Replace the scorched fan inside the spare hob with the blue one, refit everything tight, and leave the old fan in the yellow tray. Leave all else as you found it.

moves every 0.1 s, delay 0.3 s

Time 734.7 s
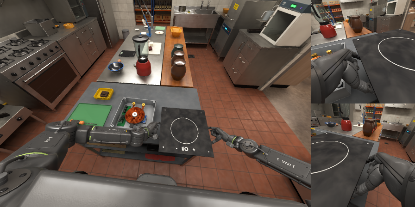C552 R581656310444582509510497599060t511489602i512588603m505536562r492534556l483533550e626574231 L506657319556583496489503401060t512509602i512410603m505464562r492466556l482467550e408597288 E506552

R454499516 L463497517t505499501i510508503
R453498516t502501500i509492502 L463497517t505497501i510509503e481477497
R452498517500498499500t503501501i509494502 L463497517501504500500t503496501
R451498517t502502501i509494502 L463497517t503497501i509508503
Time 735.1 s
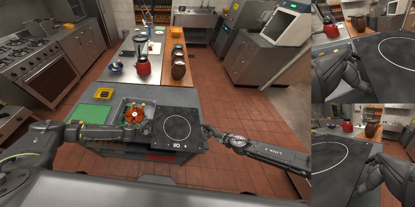C552 R570656315443582510512496599059t513489602i513585605m505536562r492534556l483533550e625571244 L495656324556583496489503401060t512510602i512412604m505464562r492466556l482467550e400591286 E506552

R451498517t503502501 L463497517t501498500i509508502
R451498517 L463496517t504499500
R451498517t505502500i508496501 L464496517501504499500t503499500
R450497517501498500500 L464497517
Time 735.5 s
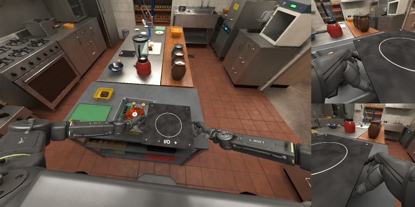C552 R557656321444582510513497599057t513489603i513581606m505536562r492534556l483533550e621573256 L482657331556583495487503401055t513508603i513416605m505464562r492466556l482467550e394585284 E506551

R450497517i508497501 L464497517
R450497517t503502500i507498501e469508538 L464497517500504500500t501499500
R451497517 L464497517t503500500
R451497517500498499500i507498501 L465496517501504500500t502500500
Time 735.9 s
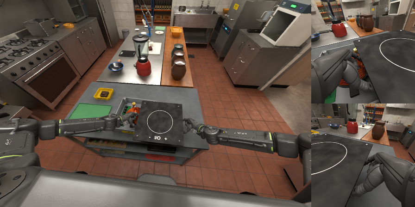C552 R544656327444582510513497599054t515491603i514579606m505536562r492534556l483533550e615576266 L468656337556583495487503401053t514507602i513420606m505464562r492466556l482467550e389580281 E506552

R451497517t503501500 L465497517501504500500
R451497517i507498500 L465497517
R451497517501498500500i507498500e461506530 L465496518501504499500t503500500i508504501
R451496517i507499500e460504529 L465496518t502500500
